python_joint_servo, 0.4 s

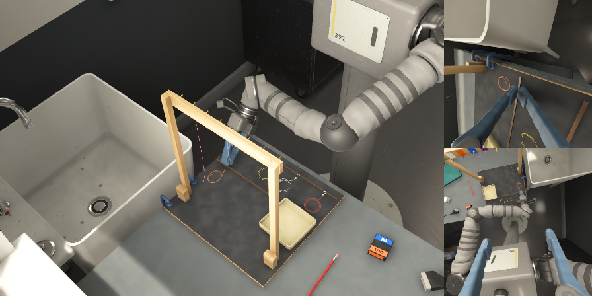R joints 151 31 -95 94 -92 144 -166, 316 -125 1396, 0 0 -100, 0 -100 0, 124. L joints 68 -11 -105 86 67 -109 52, 478 -180 806, 62 1 -79, -79 -1 -62, 1. Camera 1148 590 2097, -41 -49 -77, -69 72 -8
right.servo_j([2.628, 0.549, -1.652, 1.639, -1.599, 2.520, -2.893])
right.gripper.move(0.124)
left.servo_j([1.185, -0.195, -1.825, 1.505, 1.164, -1.901, 0.907])
left.gripper.move(0.001)

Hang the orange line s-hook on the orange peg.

left.servo_j([1.181, -0.197, -1.828, 1.516, 1.169, -1.917, 0.923])
left.gripper.move(0.003)
